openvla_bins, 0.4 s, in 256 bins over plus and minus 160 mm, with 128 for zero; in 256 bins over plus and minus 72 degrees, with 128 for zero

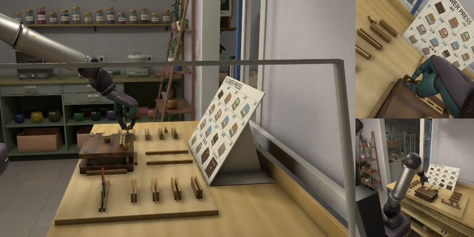R -176 26 1284, 1 97 22, 98 -5 19, 2, tips 15 35 124, 16 60 125, 7 45 63, -10 42 56, -22 41 51. Base. Camera 427, -1 -97 -23

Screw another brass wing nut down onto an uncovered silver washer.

128 130 127 113 123 125 1 128 128 128 128 128 128 128 128 128 128 128 128 128 128 128 128 128 128
